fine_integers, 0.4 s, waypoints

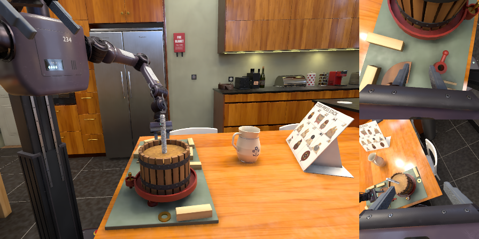R 441 -223 1352, 55 29 -78, 20 -96 -21, 110. L 393 272 893, 25 -36 -90, -81 -58 0, 44. Base. Camera 854 -511 1265, -41 88 -25, 91 41 -3
44089,-22295,135223,-27307,-1894,-8710,11000,39269,27197,89331,25507,-13112,5942,4438,0,0,0

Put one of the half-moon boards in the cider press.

44105,-22242,135222,-27304,-1894,-8725,11000,42414,37534,86776,23214,-16229,5340,4438,-1,20,-4
